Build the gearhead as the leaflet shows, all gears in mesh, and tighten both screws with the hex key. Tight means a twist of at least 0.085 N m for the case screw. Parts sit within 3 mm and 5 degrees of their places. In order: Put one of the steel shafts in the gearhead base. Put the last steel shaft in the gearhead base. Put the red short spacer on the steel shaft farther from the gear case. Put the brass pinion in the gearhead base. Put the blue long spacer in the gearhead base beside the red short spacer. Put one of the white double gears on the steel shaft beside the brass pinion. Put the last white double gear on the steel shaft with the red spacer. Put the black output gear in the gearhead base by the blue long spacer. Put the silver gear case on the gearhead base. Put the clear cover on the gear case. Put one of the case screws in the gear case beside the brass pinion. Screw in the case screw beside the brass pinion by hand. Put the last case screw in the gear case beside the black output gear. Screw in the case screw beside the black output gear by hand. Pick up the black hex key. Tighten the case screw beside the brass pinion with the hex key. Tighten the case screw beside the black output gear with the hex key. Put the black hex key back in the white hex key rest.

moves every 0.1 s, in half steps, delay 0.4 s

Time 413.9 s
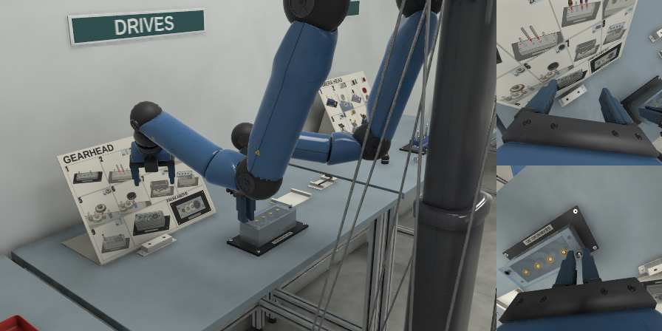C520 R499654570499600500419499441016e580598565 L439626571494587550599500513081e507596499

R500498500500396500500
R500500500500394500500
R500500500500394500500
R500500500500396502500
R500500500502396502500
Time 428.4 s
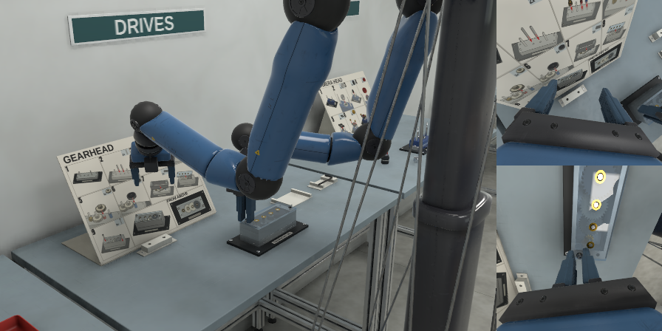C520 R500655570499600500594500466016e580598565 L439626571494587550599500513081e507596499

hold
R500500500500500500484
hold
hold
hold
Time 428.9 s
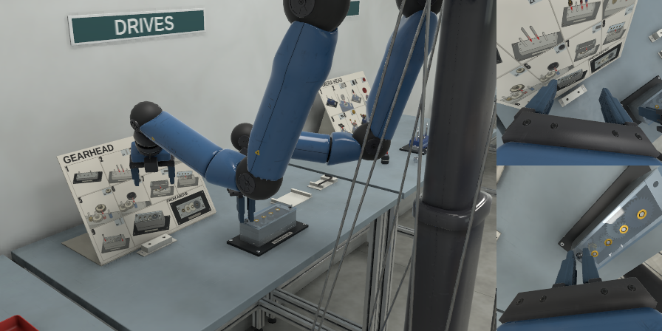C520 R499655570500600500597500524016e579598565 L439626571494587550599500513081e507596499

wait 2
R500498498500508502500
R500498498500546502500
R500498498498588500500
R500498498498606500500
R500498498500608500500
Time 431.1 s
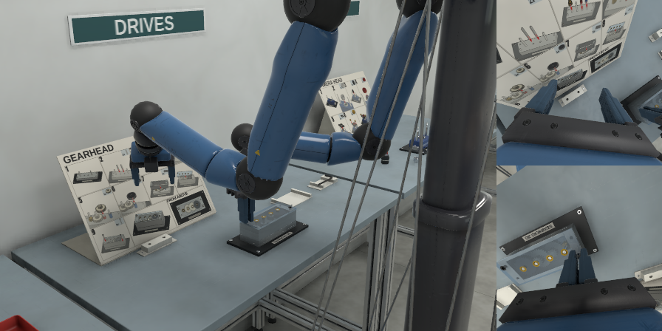C520 R500655570500600500413500450008e580598565 L439626571494587550599500513081e507596499

R500498502500602500500
R500498502500562500500
R500498502502520500500
hold
hold
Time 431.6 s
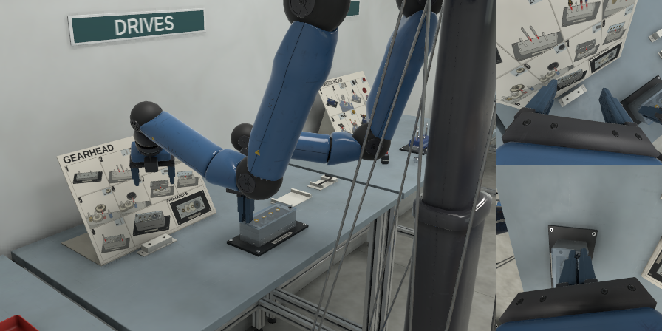C520 R500655570500600499414500550008e579598565 L439626571494587550599500513081e507596499

R500498502500500500515
R500498502500500500513
hold
hold
hold
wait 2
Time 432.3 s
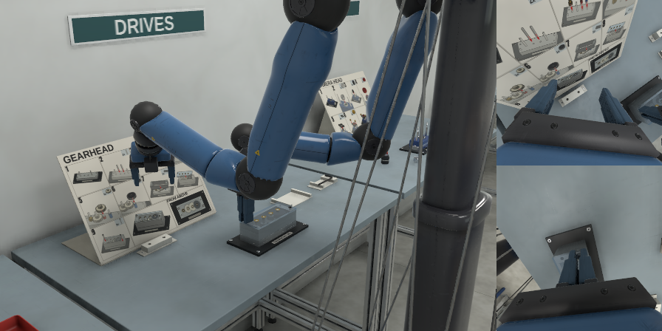C520 R499655570500600500431500573008e579598565 L439626571494587550599500513081e507596499

R502492498
R502482502500498500500
R504474511500492500500
R505470528500484500505
R511476553500470500500
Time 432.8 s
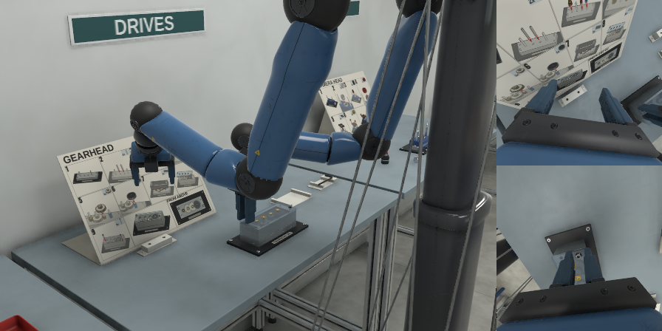C520 R499654570500600500431500572021e579598565 L439626571494587550599500513081e507596499

R516484576500456500500
R518492592500446500500
R520498602502440500500
R521502606502436500500
R521502606502436500500
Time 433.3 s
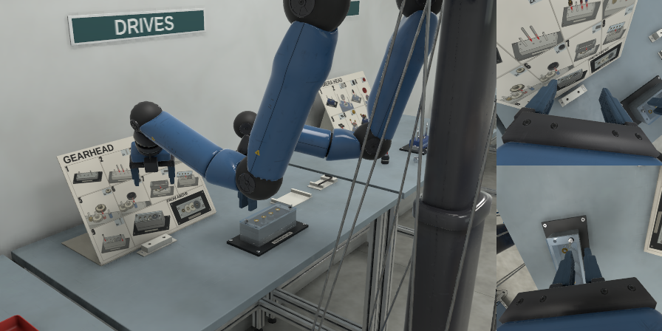C520 R502648579500600500419500559021e580598567 L439626571494586550599500513081e507596499

R521500606502436500500
R521500604502436500500
R521500606502436500500
R523500606500436500500
R521500606500436500500
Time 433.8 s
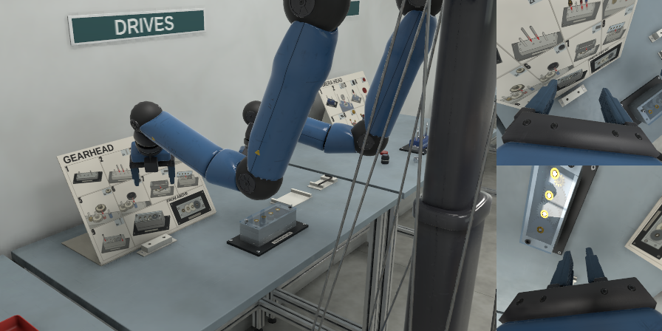C520 R507648607500600500400500504026e580597573 L439626571494587550599500513081e507596499

R521500606502436500500
R521500606502438500500
R521502604502438502500
R519504596502440502500
R517506586502446500500
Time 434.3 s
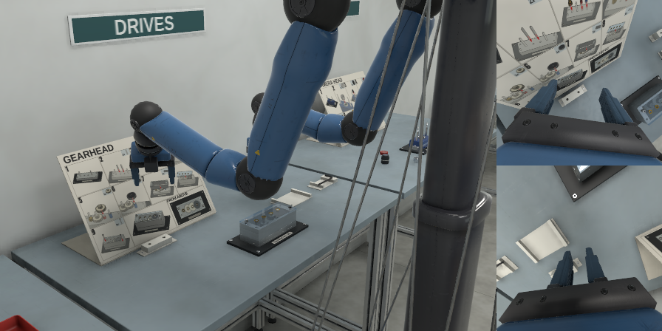C520 R513648634500600499413499451026e576594585 L439626571494587550599500513081e507596499

R512512565502462500500
R507518541502476500500
R503518518502488500500
R503514504
hold
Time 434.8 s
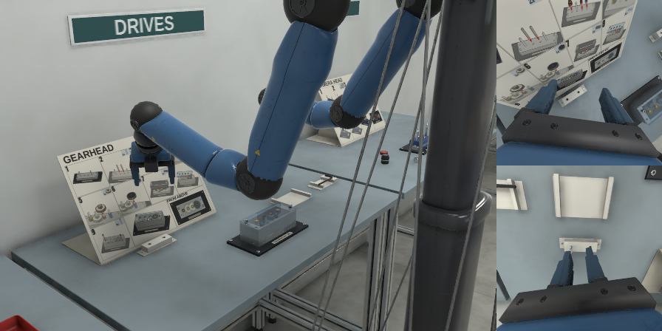C520 R519650663500600499456499410026e571587601 L439626571493587550599500513081e507596499

hold
hold
hold
hold
R500506500
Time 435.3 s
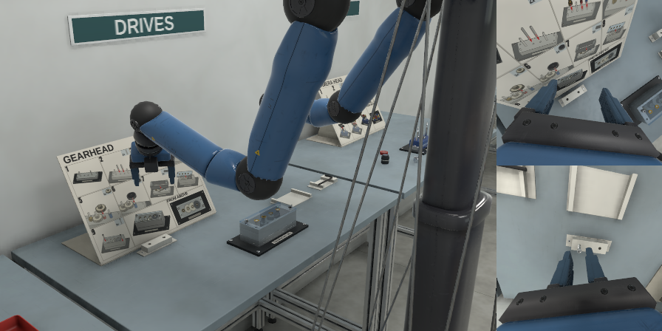C520 R520653667500600500464500407026e569584605 L439626571494587550599500513081e507596499

R500514500
R500520500
R500524500
R500520500
R500512500
hold
R500500498
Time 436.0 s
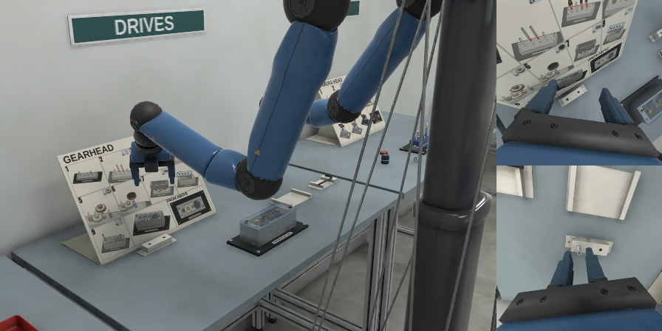C520 R520656667500600500463500407026e569584605 L439626571494587550599500513081e507596499

R502500498500498500474
hold
hold
hold
hold
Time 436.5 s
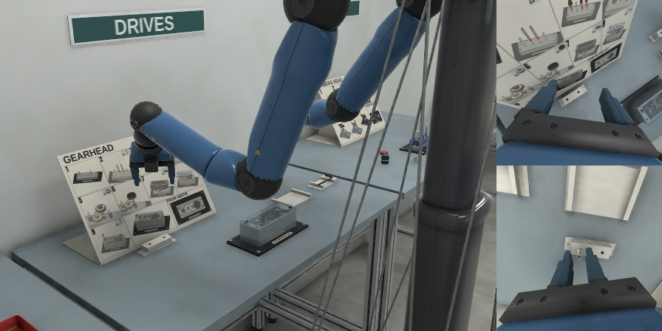C520 R520659667500600500463500407026e569583606 L439626571494587550599500513081e507596499

hold
hold
hold
R500494500
R500488500
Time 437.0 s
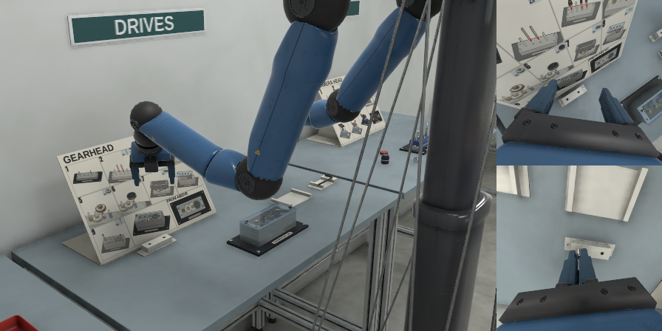C520 R520659667500600500464500407009e569583606 L439626571494587550599500513081e507596499

R500478500
R500468500
R500460500
R500458500
R500458498500500500500
R500460498505500503500
R498462498517496513500
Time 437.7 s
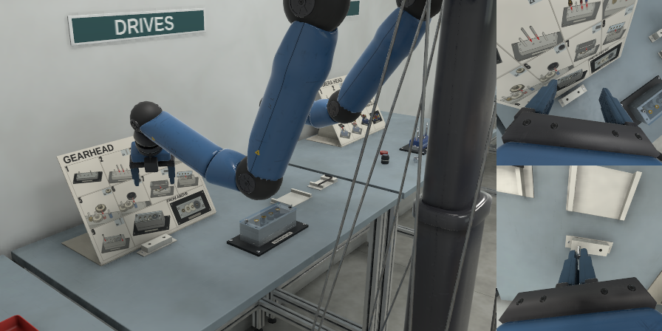C520 R520656667500600500464500407009e569584605 L439626571494587550599500513081e507596499

R497466496529492523500
R498470486542484529500
R499474472550472532500
R503480447548452518500
R507488424540434499500
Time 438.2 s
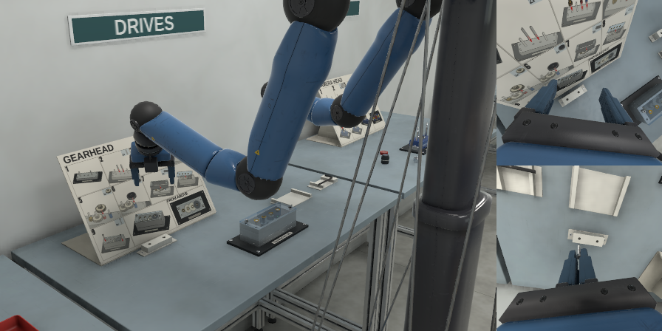C520 R519643667495600506465504406009e572587601 L439626571494587550599500513081e507596499

R510496411536420483500
R513500400534408474500
R514502396531402470500
R514502394531400470500
R516502394532400474500
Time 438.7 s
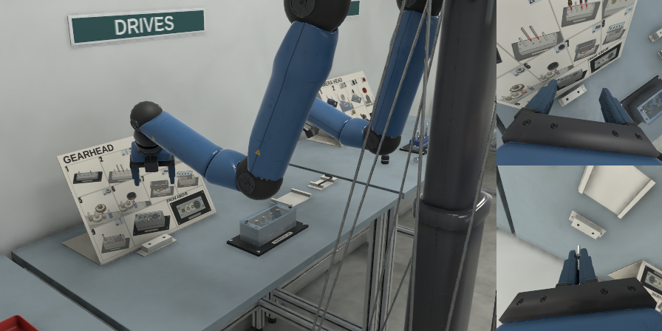C520 R520637655469588536498537407009e591599576 L439626571494587550599500513081e507596499

R516500394532400476500
R514500394533402478500
R514502398529408479500
R516504406519420472500
R518506418509434462500
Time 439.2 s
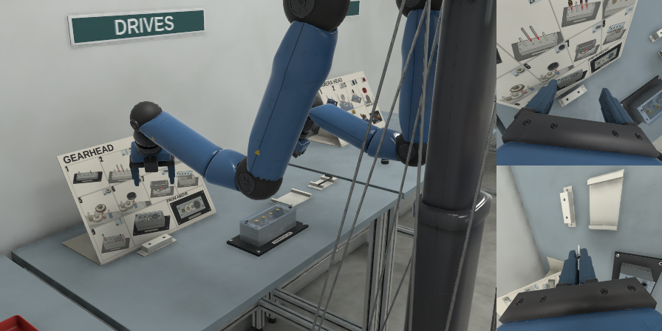C520 R523637630461587531572550452009e608600559 L439626571494587550599500513081e507596499

R517510438493454450500
R517514458480472443500
R514516475479484449500
R510520486485492464500
R505518493493496481500
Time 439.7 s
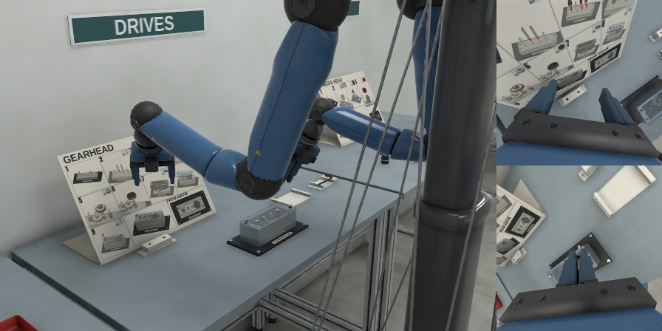C520 R527637602461590519588530536009e620598556 L439626571493587550599500513081e507596499

R504512497
R502506498
L502498500
hold
hold
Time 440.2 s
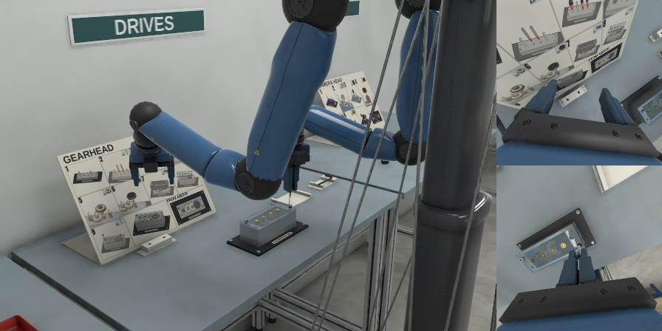C520 R531642593499600501585501553009e604601563 L439626571494587550599500513081e507596499

hold
hold
hold
R502500500
R502504500500500498500
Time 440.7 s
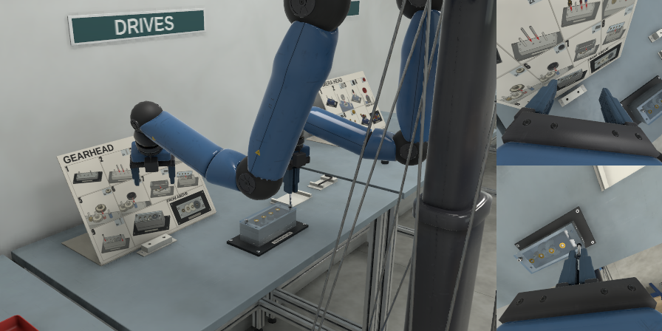C520 R531643593500600500585500553009e604601563 L439626571494587550599500513081e507596499

R502508500500502498500
R500510500
R500510500
R500510500
R502510500
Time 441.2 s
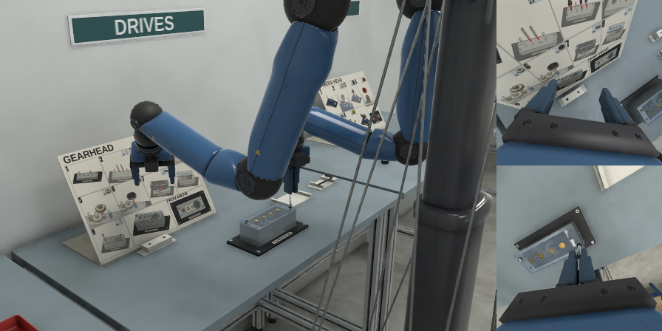C520 R532644593500600500585500553009e604601563 L439626571493587550599500513081e507596499

R502508500
R500508500
R500510500
R500510500
R500510500
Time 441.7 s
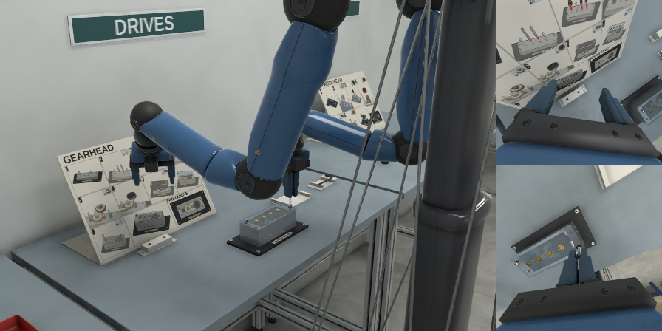C520 R531646593501600500585499552009e604601563 L439626571494587550599500513081e507596499

R500510500
R500508500
R500508500
R500510500
R500510500
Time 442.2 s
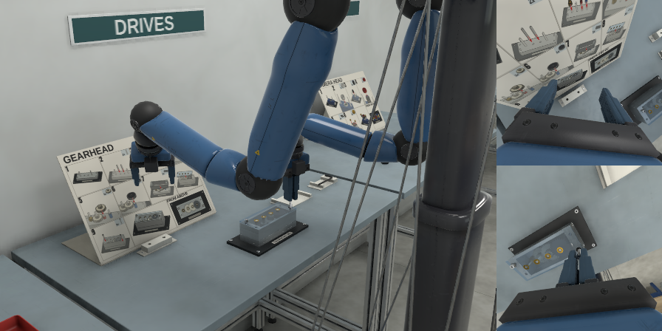C520 R531649593501600500585499552009e605601563 L439626571494587550599500513081e507596499

R500508500
R502508498
R502510498
R500510500
hold
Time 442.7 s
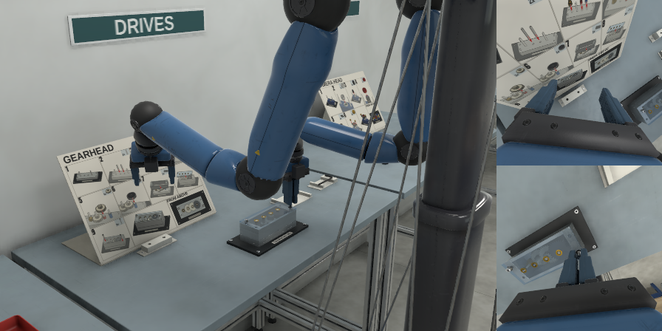C520 R531652593501600500585499552009e605601563 L439626571494587550599500513081e507596499

R500500500
hold
hold
hold
hold
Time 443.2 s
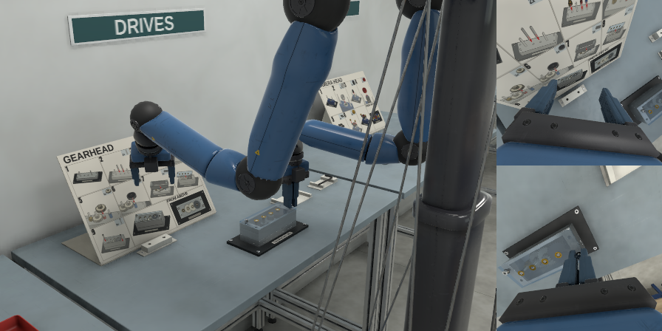C520 R531654593501600500585499553009e605600563 L439626571494587550599500513081e507596499

hold
R502500500500508500500
R502500500500546500500
R502500500500586500500
R502500500500604500500
R502500500500608500500
R502500500500610500500
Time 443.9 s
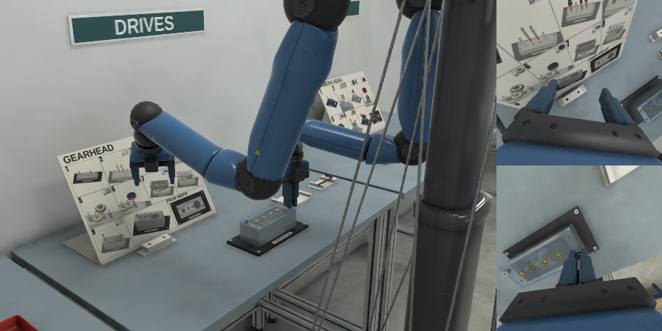C520 R531654593501600500586499552009e605601563 L439626571494587550599500513081e507596499

R502500500500610500500
R502500500500608498500
R502500500500608498500
R502500500500608500500
R502500500500608500500
